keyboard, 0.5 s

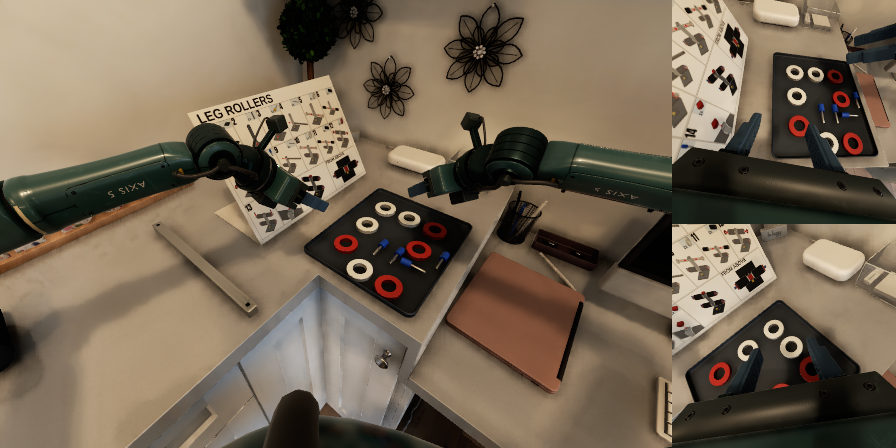R 193 311 487, -24 68 69, 94 -1 33, 62. L -51 309 450, 56 68 47, 64 0 -76, 62. Base. Head -7 40. Camera 442, 0 64 77, 100 0 0

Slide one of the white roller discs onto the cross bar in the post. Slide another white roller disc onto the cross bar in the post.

R> a3 f50 w31 L> d96 f50 w44
